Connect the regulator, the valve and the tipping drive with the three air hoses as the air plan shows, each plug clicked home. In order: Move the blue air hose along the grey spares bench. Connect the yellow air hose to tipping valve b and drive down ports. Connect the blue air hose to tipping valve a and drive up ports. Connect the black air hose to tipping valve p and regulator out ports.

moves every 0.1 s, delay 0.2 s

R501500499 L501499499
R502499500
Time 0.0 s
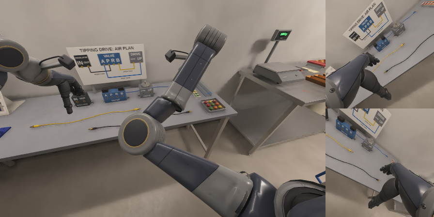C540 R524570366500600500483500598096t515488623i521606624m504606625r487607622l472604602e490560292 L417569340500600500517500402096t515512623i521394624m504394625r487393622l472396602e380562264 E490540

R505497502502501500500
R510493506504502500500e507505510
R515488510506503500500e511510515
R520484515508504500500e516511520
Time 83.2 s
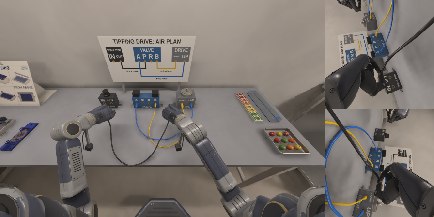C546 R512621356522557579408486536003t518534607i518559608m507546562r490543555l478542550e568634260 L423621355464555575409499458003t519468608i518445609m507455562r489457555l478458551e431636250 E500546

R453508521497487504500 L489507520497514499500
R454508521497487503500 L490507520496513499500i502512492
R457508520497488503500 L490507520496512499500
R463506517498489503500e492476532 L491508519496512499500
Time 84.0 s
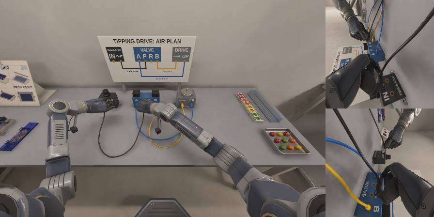C546 R473629374490564576402482503003t518534607i518558608m507546562r490543555l478542550e565616292 L415628373496564577400500496003t517468608i518444609m507455562r490457556l478458551e411622269 E500546

Rt500512493i502489493
Rt500508495i502492495
R501499499
hold
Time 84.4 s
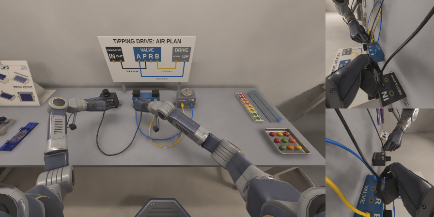C546 R469629375487564575402480500003t518534607i518559608m507546562r490543555l478542550e564614294 L414629375500565576400500500004t517468608i518444609m507455562r490457556l478458551e410619272 E500546

hold
L502499499
hold
hold
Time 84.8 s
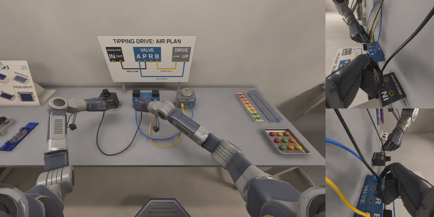C546 R469629375487564575402480500003t518534606i519558608m507546562r490543555l478542550e564615294 L414629375500565576400500500004t517468608i518444609m507455562r490457556l478458551e410619271 E500546

hold
R499505502498499500500t500508496i500493496 L501505501497500500500t501495496i503511493
R498512506495499500500t500507497i500494497 L502511504493500500500t500496496
R497516509492499500500t500506497i500495497 L503515507491500500500t500497497i500510494e494488512
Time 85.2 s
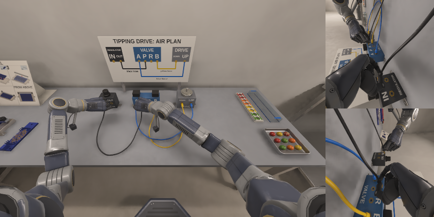C546 R469629376487564576402480500003t518534606i519558608m507546562r490543555l478542550e563615294 L415629375500565576400500500004t517468608i518444609m507455562r490457556l478458551e410620272 E500546

R496517511492498500500 L503516509491500500500t501498498i494507495
R498512512494499500500t501505498 L501512510493500500500
R500506511i501495498 L501506510496500500500t502499498i500508495
R501501506499500500500i501496498 L502501505t501497497i502510494
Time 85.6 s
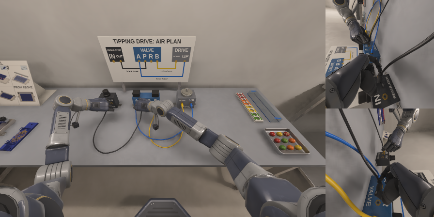C546 R468636379486571568402480500003t517534606i518559608m507546562r490543555l478542550e561610298 L415636378500573568400500500003t516468607i520444609m507455562r490457556l478458551e408616276 E500546

Lt500498497i502509495
Rt500504498 L501498499500500500500
Rm500499501l500500501 Li502508495
L501499499m500500501
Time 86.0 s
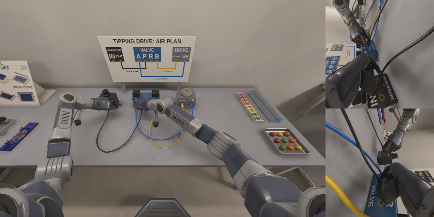C546 R467638382486574566402480501003t518534606i519559608m507546562r490543555l478542550e559608300 L415638381500576565400500500004t518469608i519445609m507455562r490457556l478458551e408613279 E500546

hold
hold
hold
R501499498
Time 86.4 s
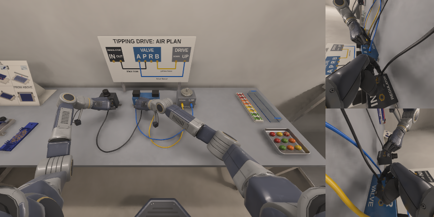C546 R467638382486574566402480501003t518534606i519559608m507545563r490543556l478542551e559608300 L415638381500576565400500500004t518469607i520445608m507455563r490457556l478458551e408613279 E500546

Rr500500501
Li500507496r500501501l500500501
hold
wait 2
L501499500496500500500
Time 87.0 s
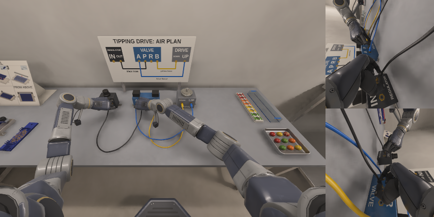C546 R467638382486574566402480501003t518534606i519559608m507545563r490543556l478542551e559608300 L415638381500576565400500500005t518469607i519445608m507455563r490457556l478458551e408613279 E500546

L502499500493500500500
L502499501493500500500
L502499500494500500500
hold
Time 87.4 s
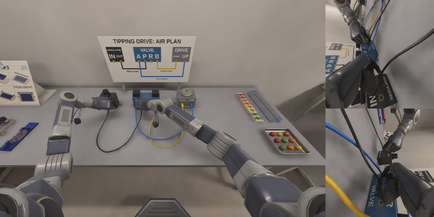C546 R467638382486574566402480501003t518534606i519559608m507545563r490543557l478542551e559608300 L415638381500579561400501500005t518469607i519445608m507455563r490458557l478458551e407611281 E500546

hold
hold
R501499500499498500500 L501499501498503501500
R502500502498497500500 L501499503497505501500
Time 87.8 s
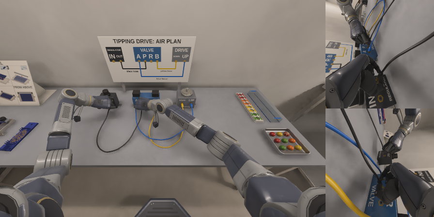C546 R467638382486574566402480501003t518534606i519559608m507545563r490543557l478542551e559608300 L416638381501583556400501500005t518469607i519445608m507455563r490458557l478458551e407609283 E500546

R502499504 L501499504498503500500
R501499504 L501499504
R500498503 L501498503
R501499503 L501498503
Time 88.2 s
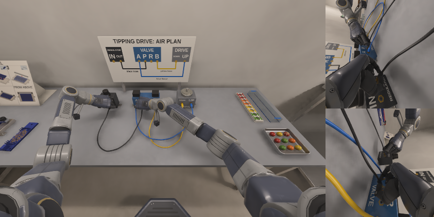C546 R468639384484575564402481499003t518534606i519559608m507545563r490543557l478542551e559607301 L416639382503584554400500505005t518469607i519445608m507455563r490458557l478458551e407605287 E500546

hold
hold
R501499500t500506498i501495498
Rt500507497i501494497r500500499
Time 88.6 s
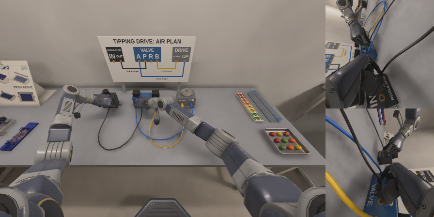C546 R467638385484575564402480498003t518534606i519559607m507545563r490543557l478542551e558606302 L416638384503584554400500505005t518469607i519445608m507455563r490458557l478458551e408603289 E500546

Rt500509496i501492496 L501499499t499496497i502509495
R502499499t501516491i502486491m500500501r500500501l501499500 Lt499493496i502512493m500500501
R502498499t502522487i504481487r500500501 L500499498t499491495i503513492
R502499500m500501500l501500500 L500499499m500500499r500499499
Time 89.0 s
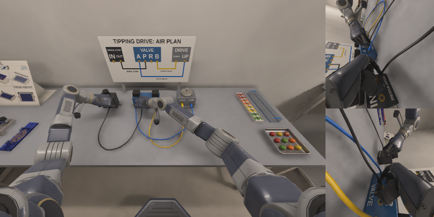C546 R467638385484575564402480498003t518534606i519559607m507545563r490543556l478542551e558606302 L416638384503584554400500504004t518469608i519445608m507455563r490458557l478458551e408603289 E500546

R501499501i502480486m500500499r500500499 L501499501501501500500
R502499504t503522486 L501498504i503513491
R503498506 L500498506t501489493i504515489
R503499507 L500499507t500487491i504517487
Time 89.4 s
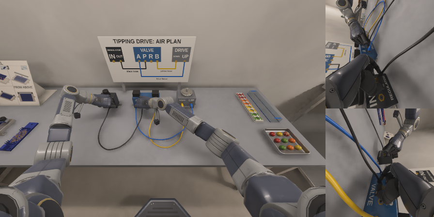C546 R468638385484575564402481498003t518534607i519558608m507545564r490543557l478542551e558606302 L415639384503584554400500505004t517469608i519445609m507455563r490457556l478458551e408603289 E500546

R503499509 L501499508t500485490i504519485l501500499
L501499506t500483489i505521484
Lt500481488i505523482
Lt500480487i505523481
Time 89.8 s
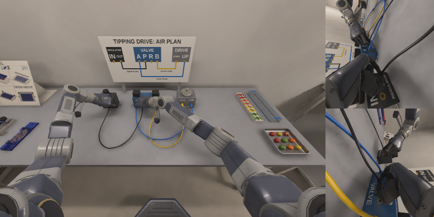C546 R468638387484575564402480498002t519534607i519558607m507545563r490543556l478542551e556605303 L415639387503584554400501505004t519468608i519445609m507455563r490457556l478458551e408601292 E500546

hold
Rt501518490i503485491 Lt500484491i504518487
R503500502t500506497i501494497 L501499501t500494497i501507496
R503500500t500499500i500501500 L500499499t500501500i500499500
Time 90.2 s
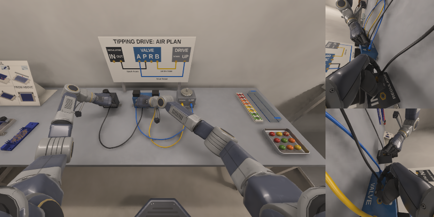C546 R468638388484575564402480498002t519534607i519558607m507545563r490543556l478542551e556605303 L415639387503584554400501505003t519468608i519445609m507455563r490457556l478458551e408601292 E500546

R503500499t500498500i500502500 L500499498t500503500i500498500
R502499497t500496500i500503500 L500500496t500504500i500497500
R501500492499500500500t500495501i500503500 L501501492502498500500t500505500i500496500
R500501488498500500500t500497500i500503500 L500502488504497500500t499504499i499492499m500501505r500502504l500502504
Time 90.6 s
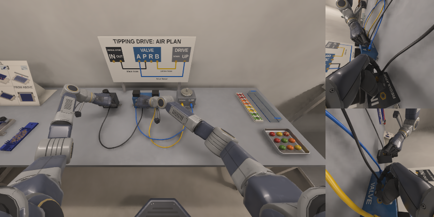C546 R468638387484575565402480498004t519533607i519560607m507545563r490543556l478542551e557605302 L415638387503584555400500505005t519469608i519443609m507455563r490457556l478458551e408601291 E500546

R499502487497500501500e504501499 L500502487505497500500t499499499i499494499m500501506r500501503l500501503
R499502489497500500500m500499504r500498502l500499501 L500502490506497500500t499497499m499500506r500502507l501502506
R500501494t499500499m500500506r500499504l501498505 L501501494m499500506r500500504l500501503
R501500497i499501500m500500506l500499503 Lm500500505r500500504
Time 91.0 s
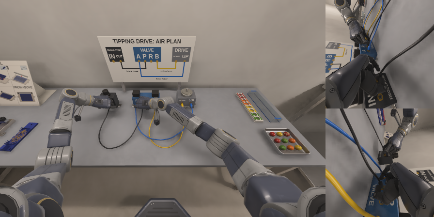C546 R468639383484576562402480499010t519529607i518563607m507545563r490543556l478542551e559606301 L415639383501581559400500502013t518474607i518436608m507456566r490458559l478460553e408608285 E500546

Rm500500506r500499506l500499502 Lm500501504r500500502l500500502
Rt500504500i500496500m500499506r500499506l500499505 Lt500496500i501505500m500500503r500501503l501500503
Lt500495500r500501503
Rt500504500i501495500r500500503 Li501506500m500500501
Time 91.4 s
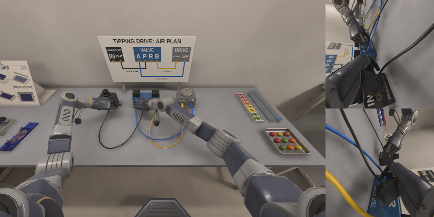C546 R467640382484577561402480499010t518529606i518564608m507544570r490541561l478540555e559606301 L415640382500579561400500500010t518471607i518435608m506456573r490459563l478461557e408611282 E500546

Rt499503500i500495500 Li500506500
Ri500495500 Li500505500
Rt500502500i501495500 Lt499499500i500506500
Rt500502500i500495500 Lt500498499i501506499
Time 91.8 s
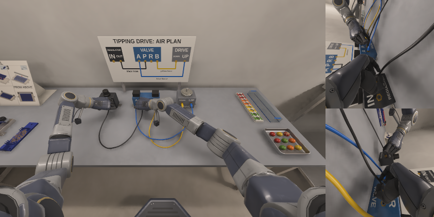C546 R467640382484577561402480499002t518534606i518559608m507543574r490540566l478539560e559606301 L415640382500579561400500500002t518466607i519442608m506456574r490460566l479461559e408611282 E500546

Rt500503500i500495500 Lt500497500i501506499
Rt500503500i501495499 Lt500496500i501506499
Rt500504500i501495499 Lt499495500i500501499
Rt500500499i500498499 Lt500495497i501506496
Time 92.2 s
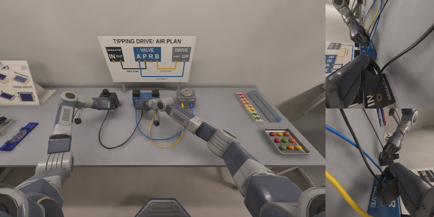C546 R467640382484577561402480499000t518536607i519554609m507543574r490540566l478539560e559606302 L415640382500579561400500500000t518465607i519447609m506457574r490460566l479461559e408611282 E500546

Rt501510494i502489493m500500499r500500498l501500499 Lt501484490i503516488m500500497r500500497l500500498
Rt502520486i504481485m500500497r500500497l501500497 Lt503477483i506524481
Rt504527480i506476479 Lt503474481i506525478m500500497r500500497l501500497
Rt504526482m500500497r500500497l501500497 Li506525479m500500497r500500497
R501499499i505477481m500500497r500500497l501500497 Lt503475482i506524480m500500497r500500497l501499498
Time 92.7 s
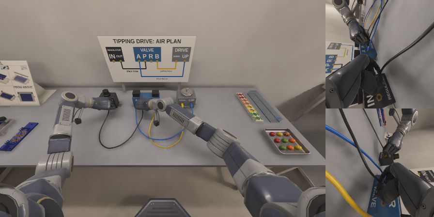C546 R467640382484577561402480499000t518537606i519553607m507543572r490540564l479539558e559606301 L415640382500579561400500500000t518463606i519447608m506457572r490460564l479461558e408611282 E500546

Rm500500497 L501499499m500500497r500500497l500500498
R501499501m500500497r500500497l500500498 L501499501m500500497r500500497l500500498
R501499503m500500497r500500497l500500498 L501499503m500500497l500500498
R501498505m500500497 L501499506m500500497r500499497l500499498
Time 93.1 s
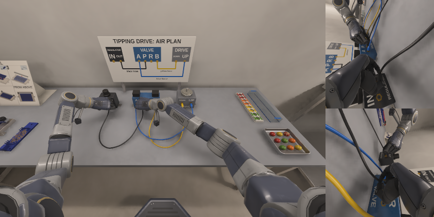C546 R467640382484577561402480499000t518537605i519553607m507543569r490540561l480539555e559606302 L415640382500579561400500500000t518463606i519447608m506456568r490460561l479460555e408611282 E500546

R502498509t503523485i505478484m500500497r500501498l500501498 L500498509m500500497l500499498
R503498512t502521487i504480486 L500497512l500499498
R504498515t502518490i504482489m500501498 L500498514m500499498r500499498
R504498516m500501500r499502499l500501500 L500498516t503476484l500499499
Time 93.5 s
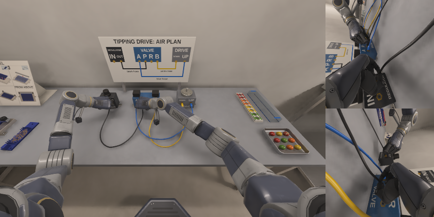C546 R467640385484578561402481499000t518537605i519552606m507544565r491540558l479540552e558605304 L415640385501579561400501500000t518463605i519447607m507456565r490459558l479459552e408609285 E500546

R504499517t502519490 L499497516i506524482m500499499r499499499
R504499515t502520489i504482488 L499497516t502476486i505524483r499498499
R504499515 L500497516
Rt502521489i504481488 L500498517i505523484
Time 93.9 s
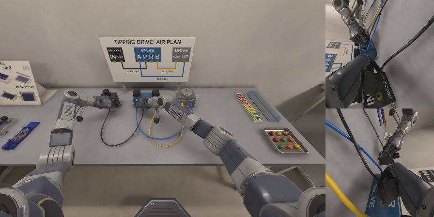C546 R467640387484578561402481498000t519537604i519552606m507544564r490542557l479541552e555604306 L414640387501580560400501501000t519462603i519447605m507455563r490458556l478458551e408607289 E500546

R504500515t502521489
Ri504480488 L500498517t502477487
R505501516t502522488i504480487m500500499 L500499517i505523485
Lt502477488
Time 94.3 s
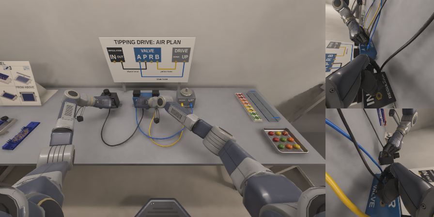C545 R467640388484577561402481498000t519537604i520552605m507544565r490542557l478541552e555604306 L414641388501579561400501501000t519462602i520448605m507455563r490457556l478458551e409607290 E500546

Rt502523488i504479487
R505499515t502523488l500501499
Ri504479487
R505499514t502524487i504478486r500501499 L500497512
R504499509m500501499 L500497507
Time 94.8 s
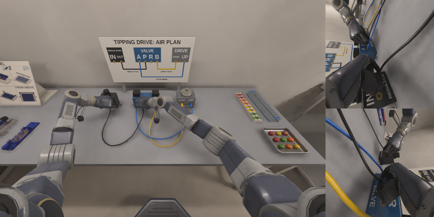C546 R467640388484577561402481498000t519537603i520552605m507544564r490542557l478541552e554604306 L414641388501579561400501501000t520462602i520448605m507455563r490457556l478458551e409607290 E500546

R504498504 L501497502
R504498499i505478485 L501496497
R504498495t503524485 L501496493i505523484
R503498495 L500497494t502477486
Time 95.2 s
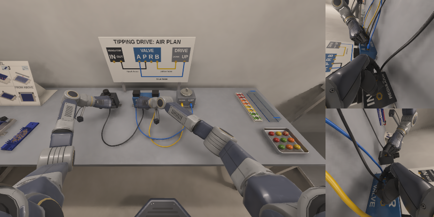C546 R467640386484577562402480499000t519537604i520552605m507545563r490543556l478542551e556605304 L415641387501579561400500500000t519462603i519448606m507455563r490457556l478458551e409608287 E500546

Rt503524485i505478484
R502498497t502517490i504485490m500500502r500499501l500499501 L500498496t501483490i503516488m500500502r500501502l500501501
R502498496t500504498i500500498m499498507r500498506l501499502 L500497495t499497498i500501497m500501507r500502506l501501503
R501498494t499493503i498511501m499499507l501498507 L501497494t499507503i499489500m500501507r500501506l501503506
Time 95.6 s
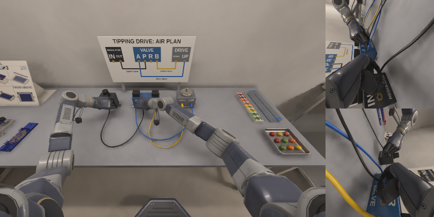C546 R467640383484577561402480499000t518537605i519552607m507545563r490543556l478542551e558606302 L415640383500579561400500500000t519462605i519448607m507455563r490457556l478458551e408610283 E500546

R501496491t499497501i499507501m499499508l501498507 L501496491t499503501i499494500m500500506r500502508l501502507
R502492488500500501500t500490502i499512500m500500505r500500502e507499500 L501492489t499510502i498488500m500499504e496502493
R504487490t500496500i499505500m500499504r500500502 L501488490t500505500i499495501m500500502
R505481493t500493500i499506500m500500502r500500502l500500501 L501481492t499507500i499493500m500500502l500500501
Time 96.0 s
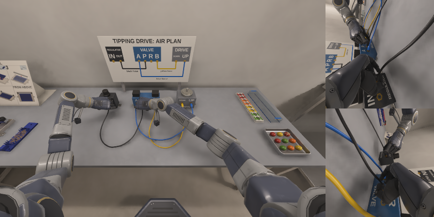C546 R468639381484577561402481499003t517534607i518560607m506544570r490541562l479540557e559607301 L415639381500579561400500500003t518466607i518440607m507456570r490459562l479461556e408611281 E500546

R506475495t500497499r500500502l500500501 L501475495t500503499i500497500m500501502
R505474496 L501473497
R505478497r500499501 L501477497
R503486498r500499501 L501486498
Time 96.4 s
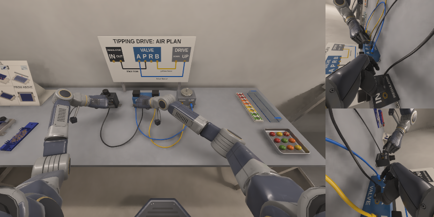C546 R469632379484577562402480500013t517527607i517567608m506543574r490541564l479539559e563605302 L414632379500579561400500500014t517473607i517433608m507456573r490460566l478461559e406611280 E500546

hold
Rr500500501 L501499499
hold
R502499498t499495500i499504500 Lt499505500i499496500
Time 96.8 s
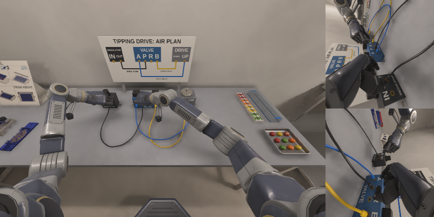C546 R470626379484577561402480500014t517527606i517568608m506544574r490540566l479539560e564604303 L414626378500579561400500500014t517474606i518432607m507457574r490460566l478461559e405609281 E500546

R510498496500501499500t498488502i498512502 L501498496500498500500t498512503i498487503
R520497494499503499500t497484511i498519514 L500496494500497500500t497516511i497480515
R532495491499505499500t499480517i499523517 L499494491500496500500t499520517i499477517
R541493489499506498500t499475515i500524512 L498493490500495500500t500526514i500476511
R549492487498507497500t503477506e531505485 L497493488499494500500t503522506i501484502
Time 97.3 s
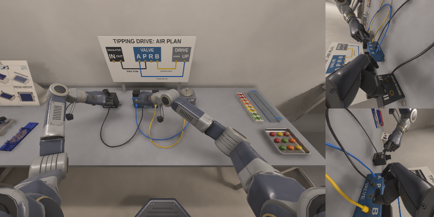C546 R475625377486578561402481502030t516517609i515579613m506544574r490540566l479539560e568605301 L414625377499579561400501498031t516484610i515420613m507457574r490460566l478461559e405610280 E500546

R554492486498507497500t500487501i500509499e534505482 L496492487499493500500t500513500i500491499
R557492485498508497500t499494499e533506478 L497491485499492500500t499505499
R559492485498508497500i500502499 L496491483499491500500
R559491485498508496500 L495490483499490500500
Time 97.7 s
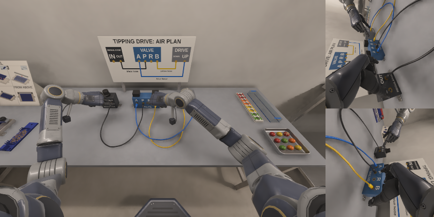C546 R495622372494579561402484512069t517490624i515604624m506544574r490540566l479539560e581608294 L412622373494580560401501489069t517510623i515395624m507457574r490460566l478461559e404613276 E500546

R558492485497508496500t500499500 L495490483499490500500
R558491485497509497500 L495489483499491500500
R558492485498509497500e524499475 L495490483499491499500
R558492485498508496500 L495490484499491499500
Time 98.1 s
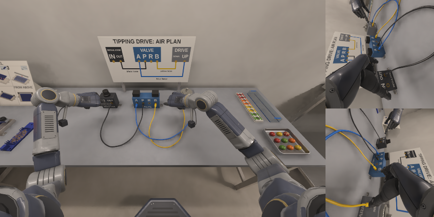C546 R520619366505581559403489524069t515488623i515602625m506544574r490540566l479539560e593611283 L409619366485581557403500475072t515512623i515394624m507457574r490460566l478461559e405617271 E500546

R558491485497508496500 L495491485499491500500e497502492
R557491486497508497500 L495492486499492500500
R555492487498508497500 L496493488499493500500
R547493488498507497500 L497494490499495500500
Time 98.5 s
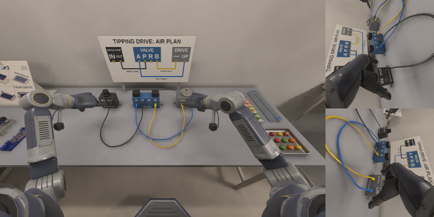C546 R545615360516582555407494536070t515488623i515601625m506544574r490540566l479539560e602611271 L407614359478581554408501462071t515512623i515394624m507457574r490460566l478461559e404619266 E500546

R539494490498505497500 L498495492499496500500
R528496493499504498500 L498497494499497500500
R519497495499503499500 L498498495500498500500
R510498497 L499498497500499500500
